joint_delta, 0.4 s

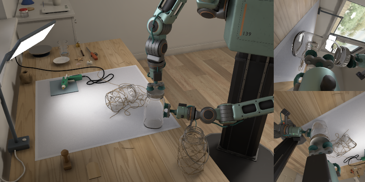R joints 132 -3 -25 120 -22 -14 -43, 445 -349 190, 0 0 -100, 54 -84 0, 40. L joints 38 -7 90 62 -11 -12 132, 436 -315 83, 24 -97 0, 1 0 100, 0. Torso joints 714. Camera 1340 39 777, -75 -40 -52, -46 89 -2

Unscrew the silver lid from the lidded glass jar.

R486502503497501511498500 L494499506499508494517500
